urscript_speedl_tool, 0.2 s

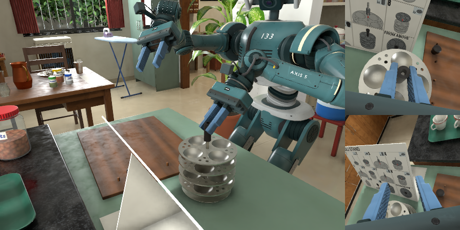R -65 127 656, -26 59 -76, -83 27 49, 45. L 83 281 597, -61 70 -37, -52 0 86, 18. Base. Camera 1270, -1 38 93, 100 3 0

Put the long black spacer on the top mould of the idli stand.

speedl(in_tool([0.000, 0.000, 0.000, 0.00, 0.00, 0.00]), a=5) # right
rq_move(152) # right
speedl(in_tool([-0.047, 0.000, 0.046, 0.00, 0.00, 0.00]), a=5) # left
rq_move(254) # left
set_base([0.000, 0.000, 0.00])
